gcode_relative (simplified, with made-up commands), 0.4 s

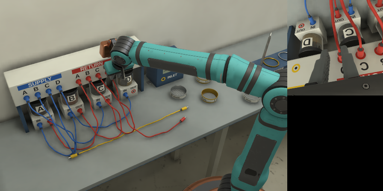R 551 360 229, 50 5 -87, -11 99 0, 21. Camera -466 633 1056, 69 -27 -67, -36 -93 1

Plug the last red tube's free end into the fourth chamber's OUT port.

G91 G1 X-38.0 Y-47.0 Z-29.8 A0.1 B-0.2 C-14.5 S20.9
